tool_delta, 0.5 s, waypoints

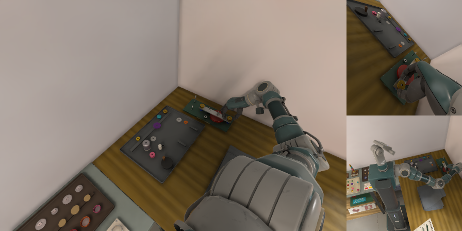R 298 624 545, 0 100 2, -94 -1 35, 29, tips 15 25 124, 24 69 125, 6 69 125, -10 40 66, -21 39 59. Base. Head -46 48. Camera 683, 0 75 67, 100 0 0

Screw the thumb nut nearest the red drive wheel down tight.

R501498501500500495495t500499500i500493500m500498500r499500500l500500502 B500500500
